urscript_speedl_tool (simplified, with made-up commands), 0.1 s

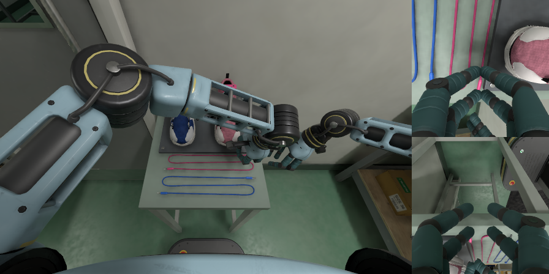R 235 535 271, -44 90 0, 0 0 -100, 17, tips 19 -16 131, 19 17 131, -19 17 131, -19 -16 131. L 126 494 276, -13 96 25, -15 -27 95, 0, tips 19 6 131, 19 -7 131, -19 -5 131, -19 8 131. Base. Head 0 55. Camera 1371, 0 83 56, 100 0 0

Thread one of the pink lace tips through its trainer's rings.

right: speedl(in_tool([-0.001, 0.007, 0.037, 0.00, 0.00, 0.00]), a=5)
right: rq_move(216)
right: set_thumb([0.000, 0.000, 0.000])
right: set_index([0.000, 0.000, 0.000])
right: set_middle([0.000, 0.000, 0.000])
right: set_ring([0.000, 0.000, 0.000])
left: speedl(in_tool([-0.014, 0.000, 0.052, 0.00, 0.00, 0.00]), a=5)
left: rq_move(254)
left: set_thumb([0.000, 0.000, 0.000])
left: set_index([0.000, 0.000, 0.000])
left: set_middle([0.000, 0.000, 0.000])
left: set_ring([0.000, 0.000, 0.000])
set_base([0.000, 0.000, 0.00])
set_head([0.00, 0.00])
